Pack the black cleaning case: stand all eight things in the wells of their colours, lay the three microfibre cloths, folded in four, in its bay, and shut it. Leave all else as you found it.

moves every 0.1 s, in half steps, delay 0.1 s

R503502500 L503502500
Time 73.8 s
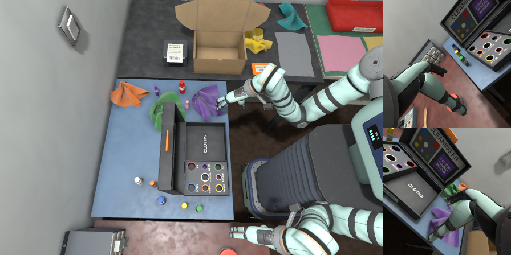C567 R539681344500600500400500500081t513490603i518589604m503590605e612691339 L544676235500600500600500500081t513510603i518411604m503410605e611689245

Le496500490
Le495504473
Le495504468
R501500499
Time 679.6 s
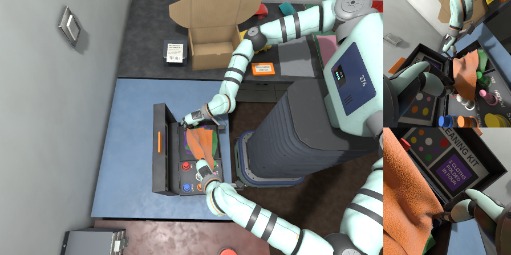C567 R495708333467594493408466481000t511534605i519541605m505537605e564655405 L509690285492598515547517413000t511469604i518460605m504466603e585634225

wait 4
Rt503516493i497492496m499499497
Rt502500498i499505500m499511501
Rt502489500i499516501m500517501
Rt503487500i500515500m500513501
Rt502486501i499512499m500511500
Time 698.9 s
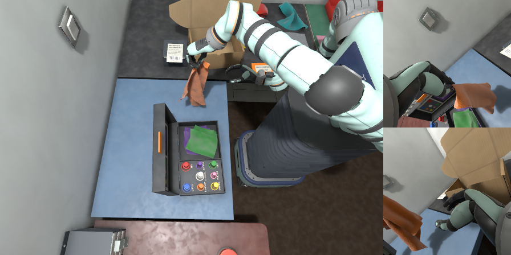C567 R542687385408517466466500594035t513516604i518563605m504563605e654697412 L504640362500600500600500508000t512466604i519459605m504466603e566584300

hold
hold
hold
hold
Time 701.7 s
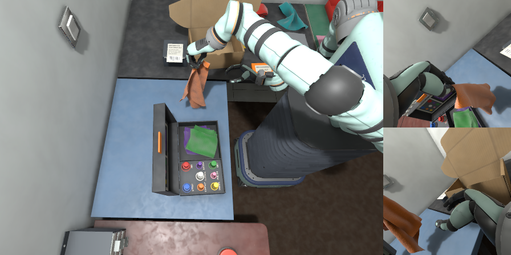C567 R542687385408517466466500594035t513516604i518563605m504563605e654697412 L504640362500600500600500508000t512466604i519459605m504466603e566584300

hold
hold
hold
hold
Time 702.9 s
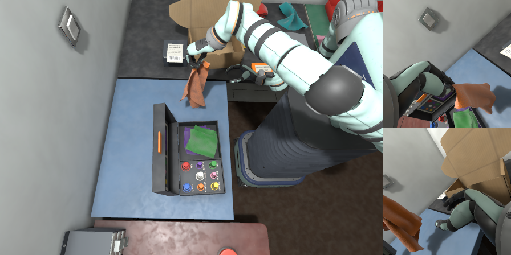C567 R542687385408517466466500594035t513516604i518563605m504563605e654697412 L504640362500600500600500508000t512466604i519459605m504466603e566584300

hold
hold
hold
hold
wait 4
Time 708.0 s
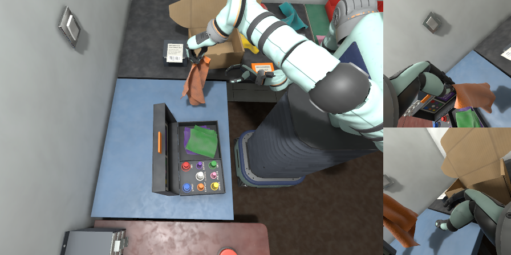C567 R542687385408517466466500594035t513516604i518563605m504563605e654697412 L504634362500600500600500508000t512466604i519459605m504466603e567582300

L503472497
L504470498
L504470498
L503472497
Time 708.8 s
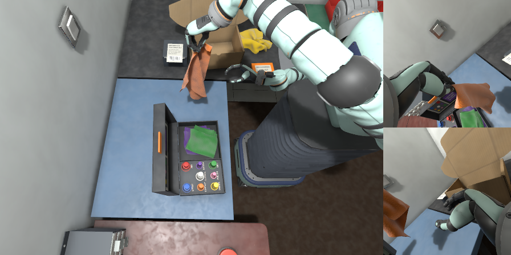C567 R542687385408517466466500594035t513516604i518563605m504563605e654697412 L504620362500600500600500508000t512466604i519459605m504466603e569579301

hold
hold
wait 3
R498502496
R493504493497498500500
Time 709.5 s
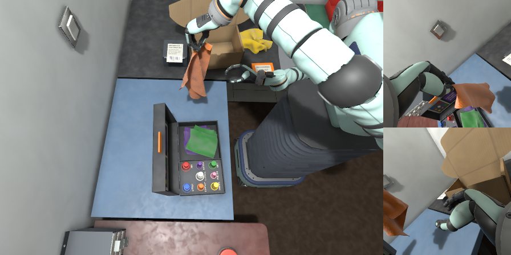C567 R542687385408517466466500594035t513516604i518563605m504563605e654697412 L503620362500600500600500508000t512466604i519459605m504466603e569578301

R484504488496496502500
R478506482493494504500
R473508479490494504500
R467508477489492506500
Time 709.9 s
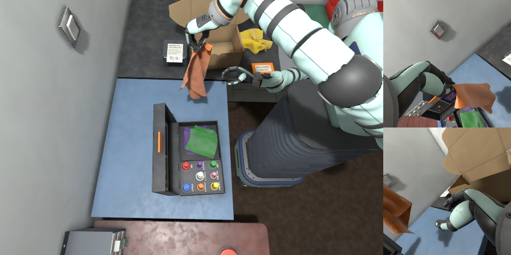C567 R538688381408514462462504593035t513516604i518563605m504563605e650698411 L503620362500600500600500508000t512466604i519459605m504466603e569578301

R463510475489490506500e458506501
R463510475489492506500e458504501
R463508475489492506500
R464508474490490504500
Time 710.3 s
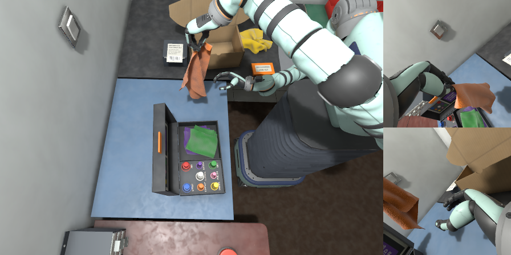C567 R529689376411506456456510589035t513516604i518563605m504563605e642699410 L503620362500600500600500508000t512466604i519459605m504466603e569578301

R464510474490490504500
R465510475489492506500e474502472
R468508478490492504500e484502462
R476506482492494503500e487502468
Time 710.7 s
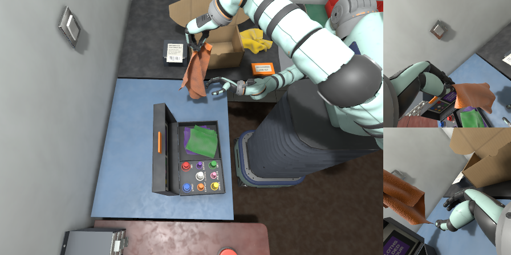C567 R522691371413499450450515586035t513516604i518563605m504563605e635699406 L503620362500600500600500508000t512466604i519459605m504466603e569578301

R484504488494496503500e488500478 L504500498
R491504492e493500487
Re496500493
hold
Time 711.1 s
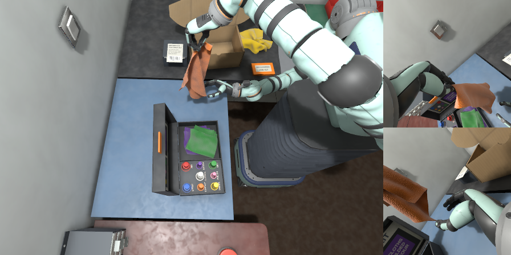C567 R517691368415495447447517583035t513516604i518563605m504563605e633699401 L504620362500600500600500508000t512466604i519459605m504466603e569578301

hold
R500502497
R498502496
R494500492
R490498490
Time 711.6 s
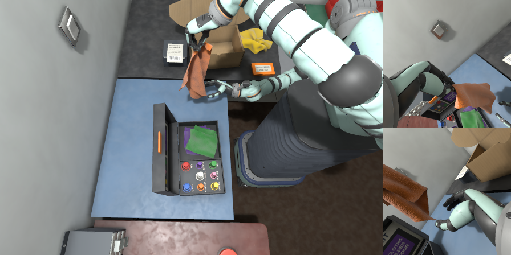C567 R517691367415495447447517583035t513516604i518563605m504563605e632700400 L504620362500600500600500508000t512466604i519459605m504466603e569578301

R487498488
R484498485
R484500485
R486498486
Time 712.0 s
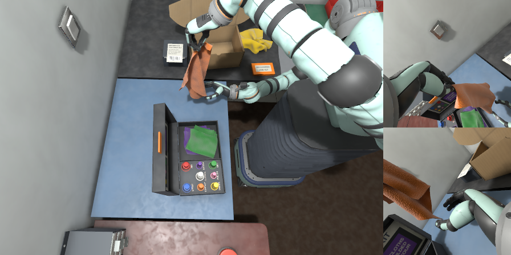C567 R514691365415495447447517583035t513516604i518563605m504563605e629699398 L504620362500600500600500508000t512466604i519459605m504466603e569578301

R487498488
R491500489
R494500492
R496500496
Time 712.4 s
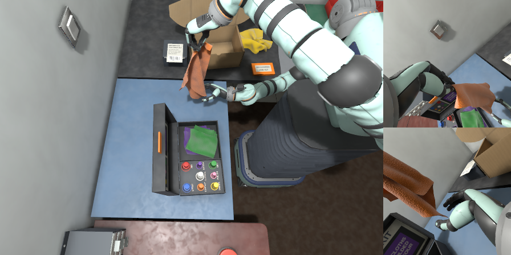C567 R510690362415495447447517583035t513516604i518563605m504563605e626699395 L504620362500600500600500508000t512466604i519459605m504466603e569578301

hold
hold
hold
Rt500505500i500496500m500495500
hold
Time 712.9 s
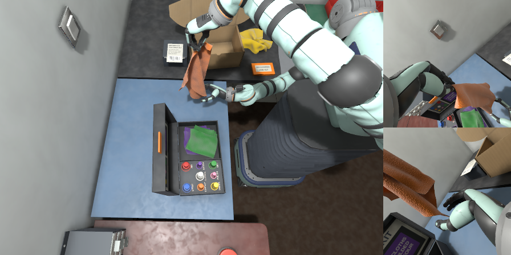C567 R510690362415495447447517583035t513516604i518563605m504563605e625699395 L504620362500600500600500508000t512466604i519459605m504466603e569578301

Rm500495500
Rt500504500i500496500m500495500
Rt500503500i500496500m500495500
Rt500503500m500495499
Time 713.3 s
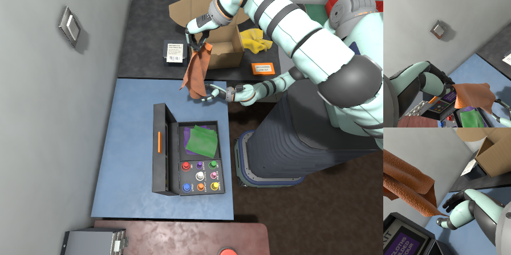C567 R510690362415495447447517583024t513521604i518558605m504557606e625699395 L504620362500600500600500508000t512466604i519459605m504466603e569578301

Rt500503500i500496500m500494499
Rt500504500i500496500m500495500
Ri500496500m500496500
Rt500504500i500496500m500496500
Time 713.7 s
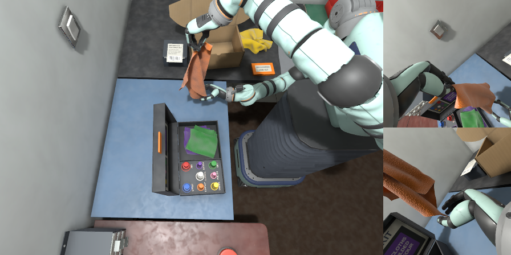C567 R510690362415495447447517583015t513525604i518553605m504551605e625699395 L504620362500600500600500508000t512466604i519459605m504466603e569578301

Rt500504500i500496500m500495500
Rt500504500i500496500
Rt500504500i500496500m500495500
Rt500504500i500496500m500495500
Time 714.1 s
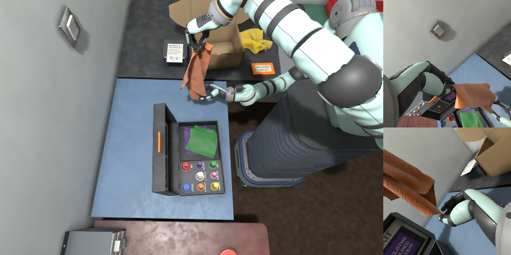C567 R510690362415495447447517583006t513529604i518549605m504546605e625699395 L504620362500600500600500508000t512466604i519459605m504466603e569578301

Rt500504500i500496500m500495500
Rt500504500i500495500m500495500
Rt500504500i500495500m500495500
Rt500505500i500495499
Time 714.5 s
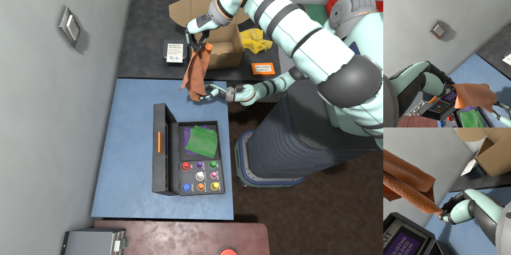C567 R510690362415495447447517583000t513532605i518545606m504541606e625699395 L504620362500600500600500508000t512466604i519459605m504466603e569578301

Rt499507500i499494498
Rt500507498m500496498
Rt501517493i498489496m501493496
Rt502527488i498482492m501490494
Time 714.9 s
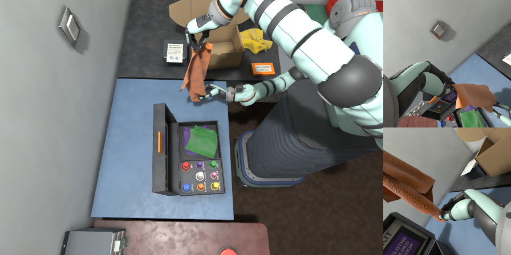C567 R510690362415495447447517583000t513532606i518543606m503541607e625699395 L504620362500600500600500508000t512466604i519459605m504466603e569578301

Rt503530487i498481491m501490494
Rt503529487
hold
hold
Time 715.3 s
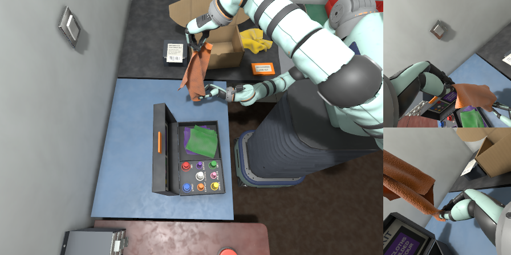C567 R510690362415495447447517583000t513534606i518541605m504539606e625699395 L504620362500600500600500508000t512466604i519459605m504466603e569578301

hold
hold
hold
hold
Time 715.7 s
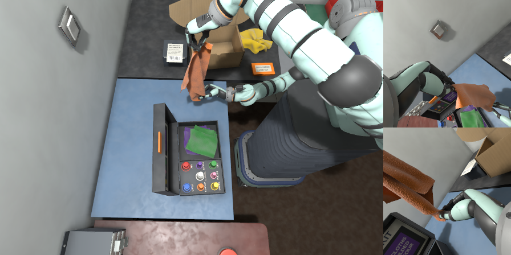C567 R510690362415495447447517583000t513534606i518541605m504539606e625699395 L504620362500600500600500508000t512466604i519459605m504466603e569578301

hold
hold
hold
hold
hold
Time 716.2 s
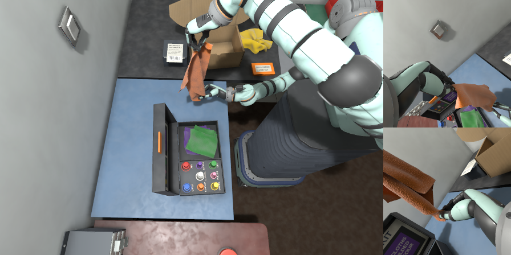C567 R510690362415495447447517583000t513534606i518541605m504539606e625699395 L504620362500600500600500508000t512466604i519459605m504466603e569578301

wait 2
R503500500503498500500 L503502497
R503496503504496498500 L504504496
R504492510508492497500 L504504493500502500500
R505490515515490495500 L505504489500506500500
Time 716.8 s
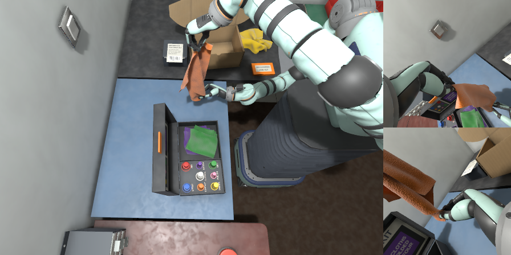C567 R510690362416497446446516583000t513534606i518541605m504539606e625699396 L504620361500600500600500508000t512466604i519459605m504466603e569578301

R505486518521488495500e480496564 L508508486500508500500
R503482520522484494500e475492576 L510510484500508500500
R503482520524484492500e473488574 L508510480500510500500e499494472
R506484520524484492500 L509512479500512500500
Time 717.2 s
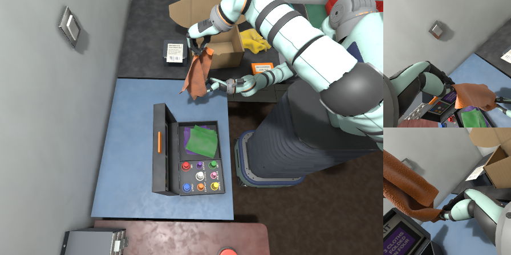C567 R510687366422508438439507579000t513535605i518541605m504539606e622698409 L505621359500600500600500503000t512466604i519459605m504466603e569577296

R505482518524484492500 L511514477500512500500
R503482520524484492500 L511518477501512499500
R505482518525482494500 L509520476500514500500
R506482520524482492500 L511520477500514500500
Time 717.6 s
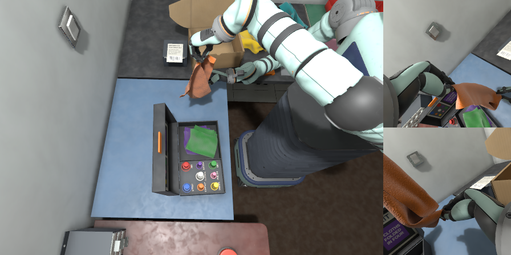C567 R511684370429523433431498572000t513535605i518541605m504539606e616694425 L506624355500600500600500495000t512466604i519460605m504466603e568577288

R506480520524484492500 L512518479501512499500
R505478518524484492500e463450564 L511520480500510500500
R503478517524484492500e462444563 L511522483500512500500
R503474517524484492500e465442557 L511524483499512499500
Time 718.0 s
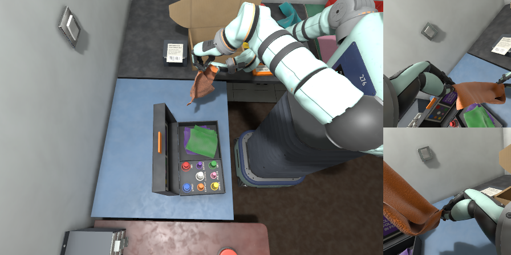C567 R512679375441541431421488560000t513535605i518541605m504539606e610685439 L508629350500600500599500484000t512466604i519460605m504466603e567578280

R505470515524484492500e464440552 L511524483499510499500
R506468514524484492500e464436549 L512524484501510499500
R505468513524484492500e466432545 L512526484501510499500
R505468513525484494500 L511526486500510500500
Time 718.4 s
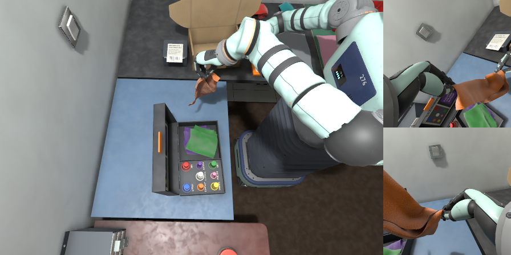C567 R513674378451555433415483549000t513535605i518541605m504539606e602672451 L510633347500600500597500476000t512466604i519460605m504466603e567581274

R505466513524484492500 L510526487500510500500
R505466513524484492500 L511528488500510500500
R505466513524484492500 L511526491500510500500
R505468513524484492500 L513526493501508501500
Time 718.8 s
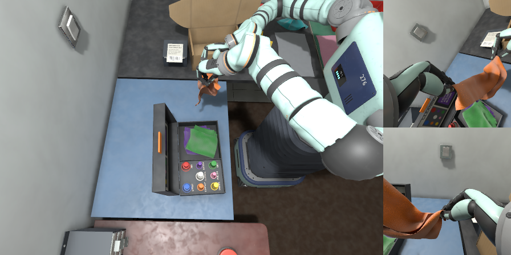C567 R514667381462569439408480535000t513535605i518541605m504539606e596657459 L512639344500600500595500469000t512466604i519460605m504466603e566584269

R505468513524482492500 L513526495501508501500
R506466511524484492500 L511528497501510501500
R504466510524484492500 L510528498501510501500
R504466510524484492500 L511526500503508503500
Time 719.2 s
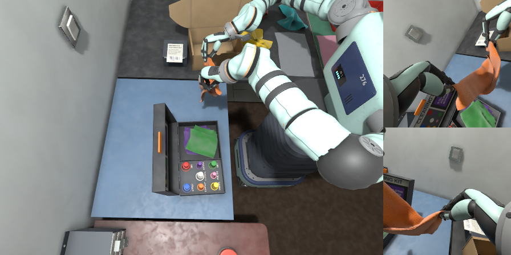C567 R515660385474583451404480518000t513535605i518541605m504539606e592643463 L514645343499600501592501461000t512466604i519460605m504466603e565587266

R504464507524484492500 L511526503502508504500
R506460503524484492500 L511528505502508504500
R504458501524484492500 L510530507502508504500
R504458498524484492500 L510528507503508503500
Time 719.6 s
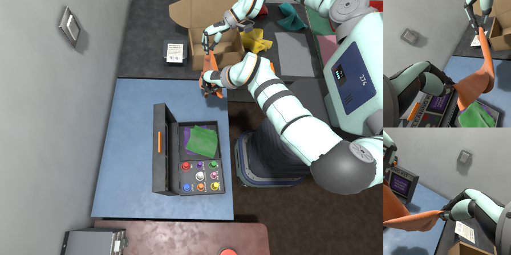C567 R516653387483591462402483504000t513535605i518541605m504539606e589631463 L516650344497600502590504456000t512466604i519460605m504466603e564591265

R504456496524484492500 L510526507503506503500
R504456496524484492500 L510524507503506503500
R506454494524484492500 L510522504500506503500
R506456494524484492500 L509518503500506503500
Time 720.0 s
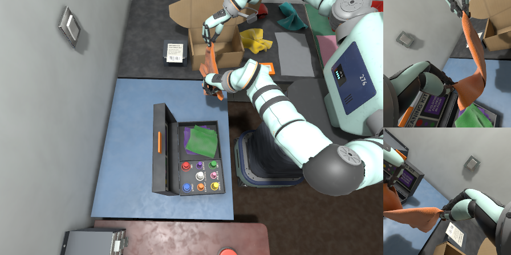C567 R517643388492597478401489489000t512535605i518541605m504539606e583622460 L517656346495600503587506451000t512466604i519460605m504466603e562595265

R506460494522486494500 L507514504e499504504
R504468496518490495500 L506512503501504501500e499504504
R503478497513492495500 L504510501e499504501
R503488497508494497500
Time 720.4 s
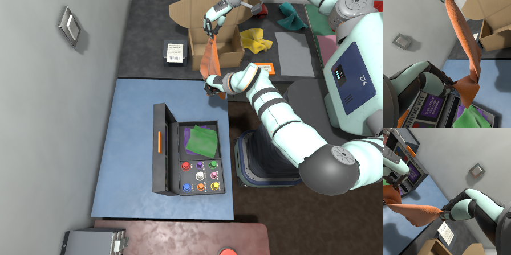C567 R518633388499600496403498476000t512536605i518541605m504539606e579614455 L519660348493600504585508448000t512466604i519460605m504466603e562596265

R504494498
L504502498
hold
R501500499
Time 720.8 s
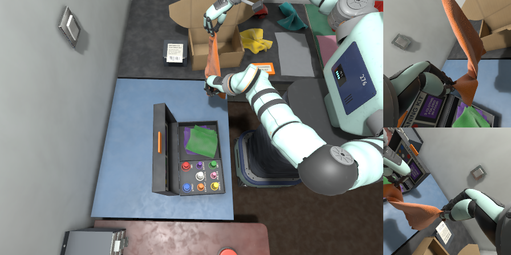C567 R518631388500600500404500474000t512536605i518541605m504539606e578612454 L519661348493600504585508447000t512466604i519460605m504466603e562596265

hold
hold
hold
hold
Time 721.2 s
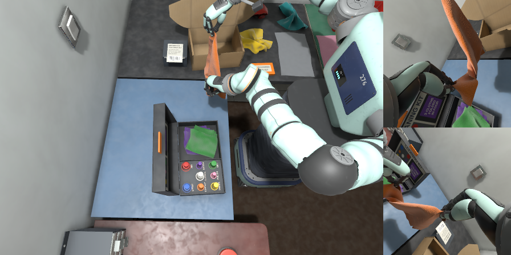C567 R518631388500600500403500474000t512536605i518541605m504539606e578612454 L519661348493600504585508447000t512466604i519460605m504466603e562596265

hold
hold
hold
hold
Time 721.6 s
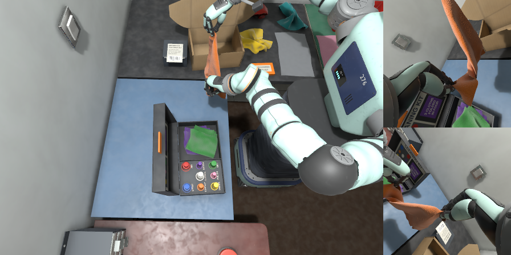C567 R518631388500600500403500474000t512536605i518541605m504539606e578612454 L519661348493600504585508447000t512466604i519460605m504466603e562596265

hold
hold
L503506500503502503500
L506514503504504504500
L509524505506508508500
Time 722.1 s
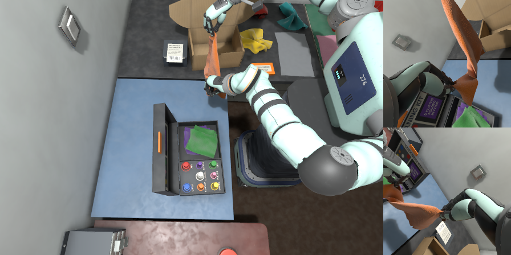C567 R518631388500600500403500474000t512536605i518541605m504539606e578612454 L519661348493600505585509447000t512466604i519460605m504466603e562597265

L510534510510512513500
L510542513513516515500
L513548515515518517500
L513550515516518518500
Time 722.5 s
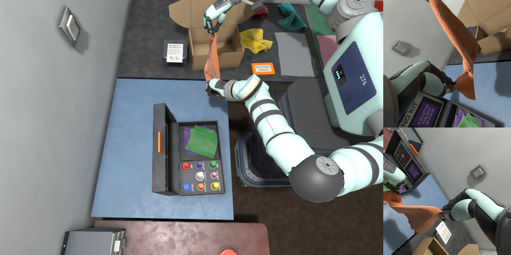C567 R518631388500600500403500474000t512536605i518541605m504539606e578612454 L520668351485598513578520441000t512466604i519460605m504466603e560606262

L513550515516518518500
L513544512513516515500
L512538511513514512500
L509528508510510510500
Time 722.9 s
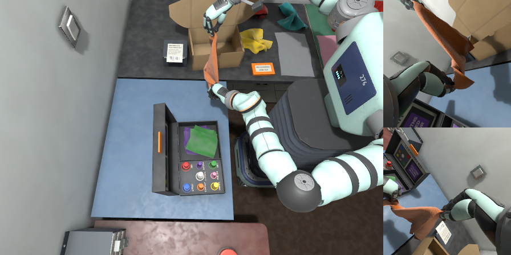C567 R518631388500600500403500474000t512536605i518541605m504539606e578612454 L522677354476594524568534435000t511466604i519460605m504466603e560623258

L504518504506506506500
hold
L503502500501500501500
hold
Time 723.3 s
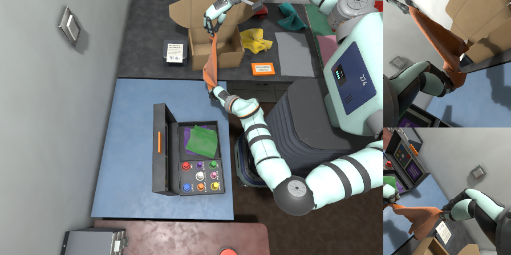C567 R518631388500600500403500474000t512536605i518541605m504539606e578612454 L523682356472591531561542433000t511466604i519460605m504466603e562631257

hold
L501502499
hold
hold
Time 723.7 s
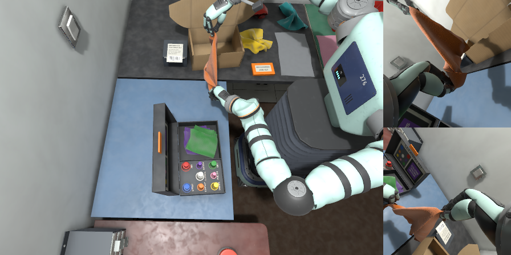C567 R518631388500600500403500474000t512536605i518541605m504539606e578612454 L523682356472591531561542433000t511466604i519460605m504466603e562632257

hold
L503500497t504481492i497513494m500501499
L504500496501500501500t502496497i499499499m499489502
L505500491503500503500t501513501i500481502m498474505
